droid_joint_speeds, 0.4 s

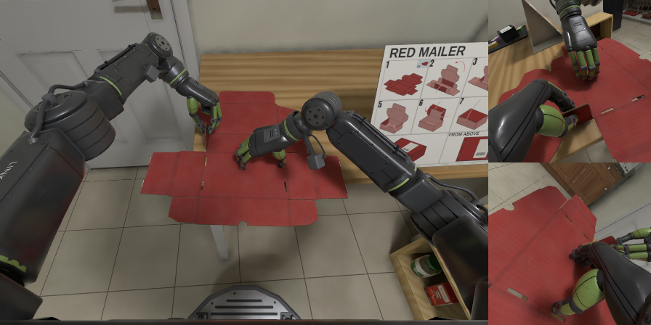R joints 45 28 -49 98 71 -75 -43, 460 -50 817, 12 -1 -99, 0 100 -1, 86, tips 15 -1 125, 21 99 124, 4 99 125, -12 96 122, -28 97 106. L joints 78 11 -79 25 119 -92 -72, 555 106 853, -34 -1 -94, 1 100 -2, 0, tips 16 -42 123, 23 -55 125, 7 -55 124, -10 -43 56, -22 -42 51. Torso joints 372. Base. Head 0 54. Camera 94 0 1331, 59 0 -81, 0 -100 0

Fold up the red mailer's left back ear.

[-0.02, -0.01, -0.01, -0.06, -0.01, 0.04, -0.05, 0.27, 0.000, 0.000, 0.000, -0.002, -0.008, 0.003, 0.000, -0.008, 0.001, 0.000, 0.000, 0.000, 0.000, 0.000, 0.000, 0.01, 0.42, -0.14, 0.91, 0.04, 0.45, 0.29, 1.00, 0.000, 0.000, 0.000, 0.000, 0.000, 0.000, 0.000, 0.000, 0.000, 0.000, 0.000, 0.000, 0.000, 0.000, 0.000, 0.001, 0.000, 0.000, 0.000, 0.00, 0.00]
